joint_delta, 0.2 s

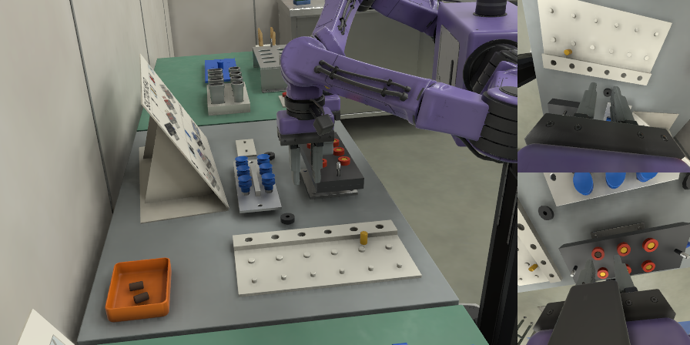R joints 118 -12 70 76 -30 -89 93, 407 158 118, 0 -1 -100, 21 -98 1, 36. L joints 115 78 76 114 58 120 96, 440 359 145, 0 0 -100, 98 21 0, 28. Torso joints 725. Base. Camera 404 1249 595, 12 -89 -44, -99 -11 -5

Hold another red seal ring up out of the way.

R473477497461482500493500 L501499500499500502499500 T499 B500500500
